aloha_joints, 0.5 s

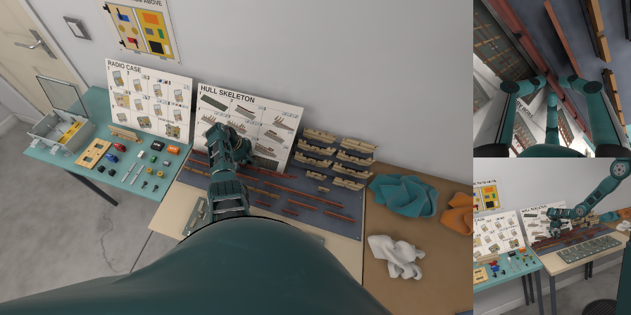R joints -18 34 49 -43 -81 -85, 573 77 839, 7 -1 -100, -34 94 -4, 25, tips 0 -21 153, 18 10 152, -18 10 153. Torso joints 761. Base. Camera 98 11 1642, 52 9 -85, 16 -99 0
[-0.312, 0.596, 0.853, -0.742, -1.409, -1.478, 0.17, 0.000, -0.021, 0.153, 0.018, 0.010, 0.152, -0.018, 0.010, 0.153, 0.761, 0.000, 0.000, 0.000]

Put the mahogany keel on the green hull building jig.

[-0.312, 0.596, 0.854, -0.742, -1.409, -1.479, 0.04, 0.000, -0.009, 0.153, 0.010, 0.006, 0.153, -0.009, 0.005, 0.153, 0.761, 0.000, 0.000, 0.000]
